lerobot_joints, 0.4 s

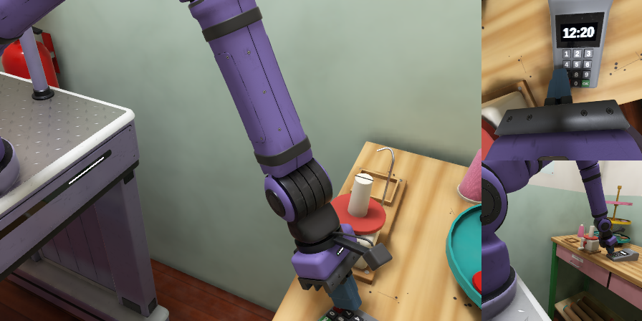R joints -23 51 -15 103 -131 4 -21, 922 36 45, 52 -11 -85, -20 -98 0, 0. Camera 973 -403 600, -37 72 -59, 89 46 0
{"j1.pos": -23.4, "j2.pos": 51.2, "j3.pos": -15.4, "j4.pos": 103.5, "j5.pos": -131.3, "j6.pos": 3.6, "j7.pos": -20.8, "grip.pos": 0}

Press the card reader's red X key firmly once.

{"j1.pos": -30.9, "j2.pos": 45.1, "j3.pos": -24.2, "j4.pos": 107.4, "j5.pos": -128.8, "j6.pos": -2.3, "j7.pos": -21.2, "grip.pos": 67}
